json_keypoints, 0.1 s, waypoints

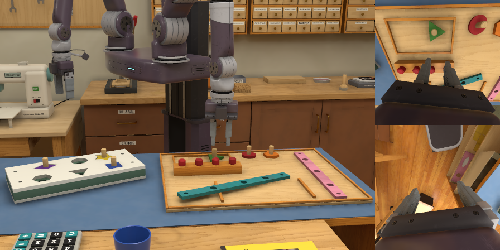R 323 -132 167, 0 0 -100, 0 100 0, 94. L 86 489 93, 1 -1 -100, -74 67 -1, 34. Base. Camera 925 1455 501, -57 -77 -27, -80 60 0
{"right": {"points": [323.4, -132.1, 287.0, 323.2, -189.3, 167.1, 323.1, -75.3, 167.0]}, "left": {"points": [84.9, 489.9, 212.8, 65.8, 507.3, 92.5, 105.4, 471.2, 93.0]}, "base": [0.0, 0.0, 0.000]}

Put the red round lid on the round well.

{"right": {"points": [323.4, -132.4, 287.0, 323.3, -189.5, 167.1, 323.3, -75.5, 166.9]}, "left": {"points": [-12.5, 481.9, 207.2, -32.6, 499.4, 87.2, 7.2, 463.6, 87.3]}}
